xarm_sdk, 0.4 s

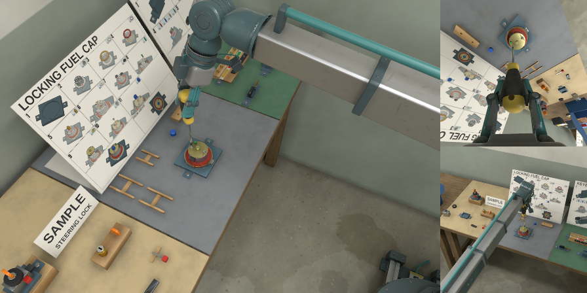R 816 -401 210, 30 12 -95, -37 93 0, 32. Base. Camera 748 157 828, -2 -58 -81, -100 2 1
arm.set_servo_cartesian([815.7, -401.0, 209.8, -180.0, 18.6, -158.6])
arm.set_gripper_position(284)
base.move(0.0, 0.0, 0.0)

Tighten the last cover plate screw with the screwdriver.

arm.set_servo_cartesian([809.9, -397.0, 210.3, -180.0, 19.0, -91.0])
arm.set_gripper_position(175)
